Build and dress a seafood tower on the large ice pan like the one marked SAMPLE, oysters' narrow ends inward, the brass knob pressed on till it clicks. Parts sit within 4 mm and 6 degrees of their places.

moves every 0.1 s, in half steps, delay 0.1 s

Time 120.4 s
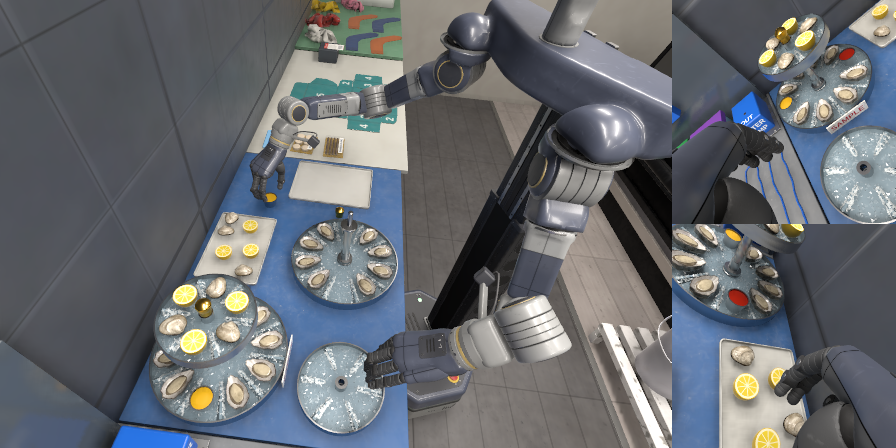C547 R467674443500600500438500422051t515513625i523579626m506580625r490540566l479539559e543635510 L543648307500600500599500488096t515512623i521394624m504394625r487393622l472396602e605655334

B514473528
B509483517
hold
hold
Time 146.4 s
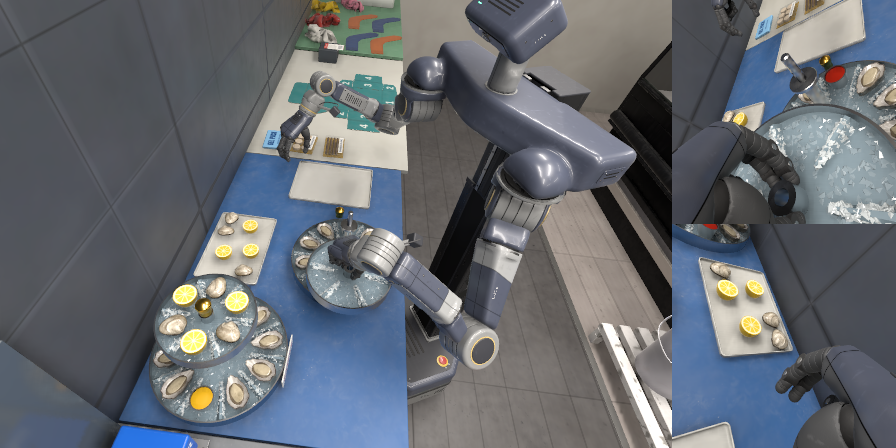C547 R483678495500600500422500438058t515510624i524583625m506583625r490540566l479539560e565665535 L525672374500600500539500408020t514472624i524438625m506436625r490457556l478458551e586671330

L501486504e494490491
L502474511e488476479
L502456521e479456463
L502438529500498500500e468438455
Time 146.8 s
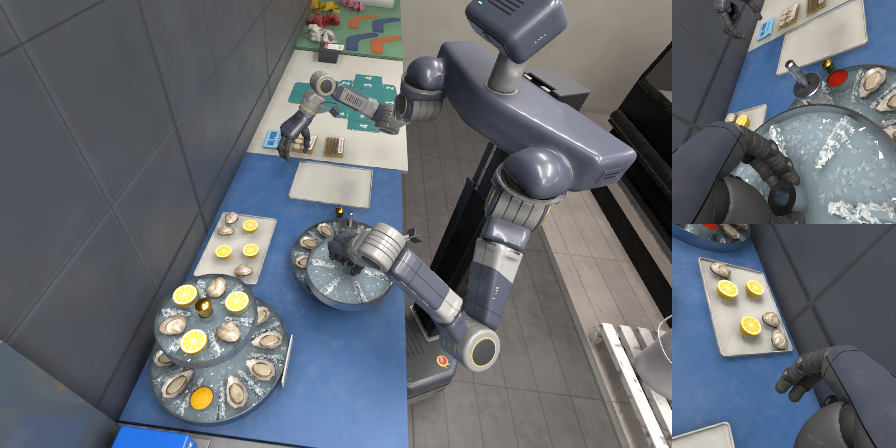C547 R483678495500600500422500438058t515510624i524583625m506583625r490540566l479539560e565665535 L524669376500600500539500408020t514472624i524438625m506436625r490457556l478458551e584669328

L505432544500496500500e455440468
L506436558e443452490
L505452575500496500500t505473490i497515494e438462506
L505472587500494502500e439472518
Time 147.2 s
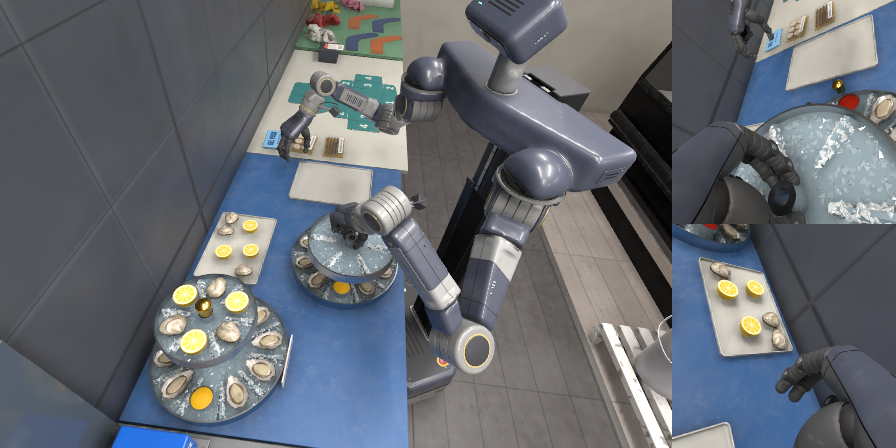C547 R483678495500600500422500438058t515510624i524583625m506583625r490540566l479539560e565665535 L525655387500600500541500409020t514472624i524438625m506436625r490457556l478458551e575657322

L507488595e439480528
L507496597502496500500e440482535
L507502587502494500500
L506506571
